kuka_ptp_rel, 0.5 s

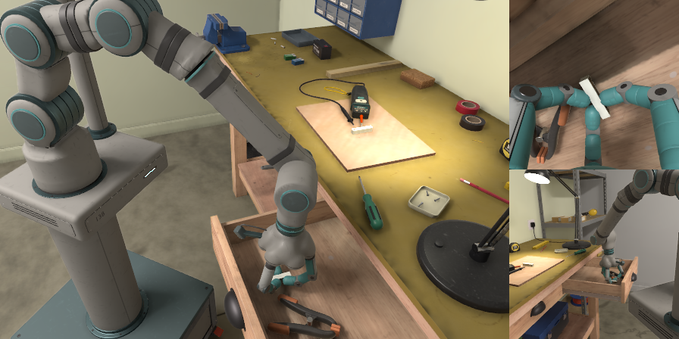R joints -13 18 49 69 -3 47 -60, 568 49 13, -5 -5 -100, 26 96 -6, 13, tips 0 -16 160, 16 10 161, -13 5 159. Camera 746 -470 765, -34 72 -61, 90 43 0

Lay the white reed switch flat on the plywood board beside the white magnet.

PTP_REL {A1 -0.56, A2 -7.77, A3 -3.54, A4 3.43, A5 0.24, A6 7.93, A7 4.07}
GRIP(0.0)
SET_index({index_x 0.0, index_y -1.0, index_z -0.6})
SET_middle({middle_x 0.2, middle_y 1.6, middle_z 0.3})
